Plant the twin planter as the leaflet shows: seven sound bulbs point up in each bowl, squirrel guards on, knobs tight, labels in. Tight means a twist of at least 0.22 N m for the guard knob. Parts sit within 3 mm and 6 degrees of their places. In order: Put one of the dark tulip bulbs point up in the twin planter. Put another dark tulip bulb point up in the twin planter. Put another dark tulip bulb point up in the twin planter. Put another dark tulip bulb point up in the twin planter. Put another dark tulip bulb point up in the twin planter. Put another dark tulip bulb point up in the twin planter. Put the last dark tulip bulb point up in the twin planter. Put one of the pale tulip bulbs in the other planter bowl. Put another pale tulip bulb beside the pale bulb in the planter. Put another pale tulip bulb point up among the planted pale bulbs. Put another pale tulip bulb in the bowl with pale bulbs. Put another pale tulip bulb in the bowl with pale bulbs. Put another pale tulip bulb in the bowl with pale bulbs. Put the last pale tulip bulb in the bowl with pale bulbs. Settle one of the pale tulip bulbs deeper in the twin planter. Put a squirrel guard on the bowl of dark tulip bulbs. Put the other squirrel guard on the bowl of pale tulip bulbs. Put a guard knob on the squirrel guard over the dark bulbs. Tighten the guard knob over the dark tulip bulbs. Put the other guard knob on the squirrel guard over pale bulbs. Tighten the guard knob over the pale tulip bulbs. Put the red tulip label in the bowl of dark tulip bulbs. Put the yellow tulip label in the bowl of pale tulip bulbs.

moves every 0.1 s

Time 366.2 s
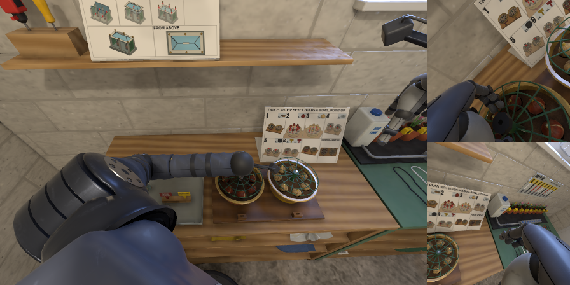C548 R591563315500600500568500573096t515488623i521606624m504606625r487607622l472604602e615544233 L528655346500600500489500401044t515481624i524423625m506423625r490460565l478461559e443616323 E543547

L500499500500470500500t501494500i500504500m500503500r500500499
L500500500500481500500t500502500i500501500m500501500r500500501l501500500
hold
hold
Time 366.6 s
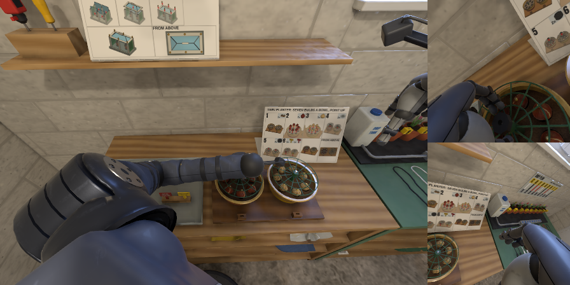C548 R591563315500600500568500573096t515488623i521606624m504606625r487607622l472604602e615544233 L528655346500600500511500401043t515482624i524424625m506424625r490460566l479461559e451621320 E543547

hold
Lt500497500i500504500m500504500
Lt500496500m500505500
Li500504500
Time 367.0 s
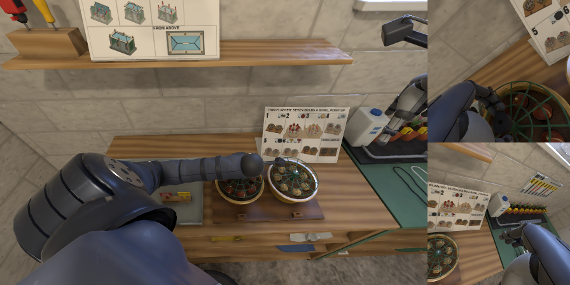C548 R591563315500600500568500573096t515488623i521606624m504606625r487607622l472604602e615544233 L528655346500600500511500401037t515480624i524427625m506428625r490460566l479461559e451621320 E543547

Lt500497500i500504500m500505500
Lt500497500i500504500m500504500
Lt500497500i500504500m500505500
Lt500497500i500504500m500505500
Lt500497500i500504500m499500500
